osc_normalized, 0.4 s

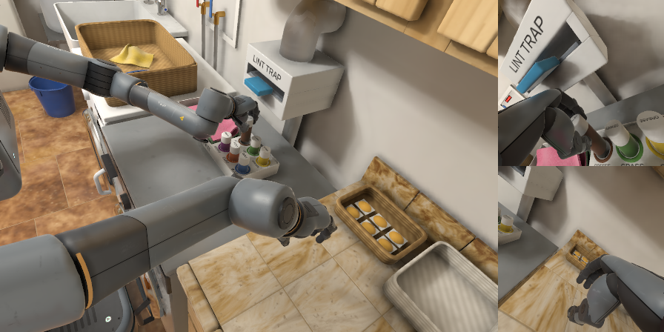R 570 -460 172, 14 1 -99, 99 0 14, 44, tips 17 16 124, 26 77 125, 6 77 124, -15 77 121. L 714 -38 114, 32 16 -93, -84 -41 -36, 27, tips 16 -24 123, 25 -67 125, 6 -69 124, -14 -63 121. Base. Camera 254 -660 668, 45 57 -69, 85 -52 13

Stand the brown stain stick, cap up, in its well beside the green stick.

[0.000, 0.000, 0.000, 0.000, 0.000, 0.000, 0.09, 0.000, 0.000, 0.000, 0.000, 0.000, 0.000, 0.000, 0.000, 0.000, 0.000, 0.000, 0.000, 0.007, 0.000, -0.114, -0.019, 0.004, 0.000, 0.74, 0.000, 0.000, 0.000, 0.000, 0.000, 0.000, 0.000, 0.000, 0.000, 0.000, 0.000, 0.000, 0.000, 0.000, 0.000]
